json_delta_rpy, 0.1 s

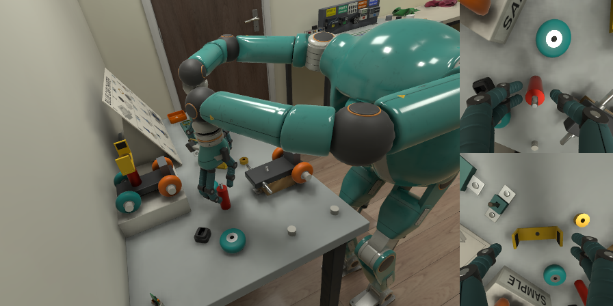R 531 -198 78, 0 -1 -100, -69 72 0, 108, tips 0 -63 145, 12 62 147, -12 62 147. L 568 0 60, 0 1 -100, -87 -50 0, 42, tips 0 30 146, 12 -29 147, -12 -29 147. Base. Camera 679 493 489, -24 -80 -54, -91 38 -16

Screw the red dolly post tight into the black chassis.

{"left": {"grip": 0.31, "thumb": {"thumb_x": 0.0, "thumb_y": -4.5, "thumb_z": 0.0}, "index": {"index_x": 0.0, "index_y": 4.6, "index_z": 0.0}, "middle": {"middle_x": 0.0, "middle_y": 4.0, "middle_z": 0.0}}}
